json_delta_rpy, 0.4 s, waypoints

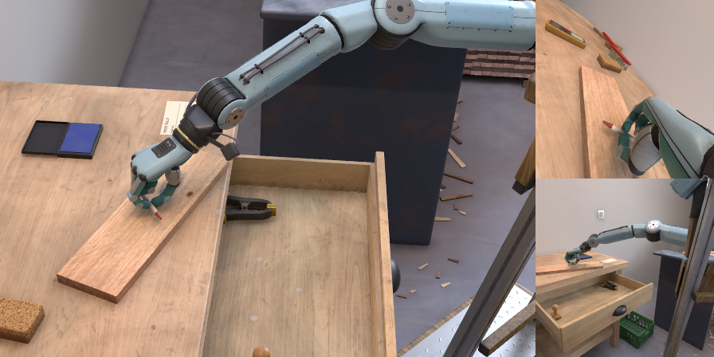R 540 819 191, 5 26 -96, 18 95 27, 0, tips 18 36 106, 19 54 108, 7 45 65, -10 42 57, -21 41 52. Camera -510 1482 1249, 58 -53 -63, -66 -75 3

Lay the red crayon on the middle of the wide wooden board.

{"arm": {"position": {"x": 0.5, "y": 0.3, "z": -8.2}, "rotation": {"roll": 0.2, "pitch": -0.2, "yaw": -0.1}, "thumb": {"thumb_x": 0.9, "thumb_y": 2.8, "thumb_z": -1.9}, "index": {"index_x": 0.6, "index_y": -3.8, "index_z": -2.1}, "middle": {"middle_x": 0.0, "middle_y": 0.0, "middle_z": -0.1}, "ring": {"ring_x": -0.3, "ring_y": -0.6, "ring_z": 0.5}, "little": {"little_x": 0.4, "little_y": 0.0, "little_z": 0.0}}}
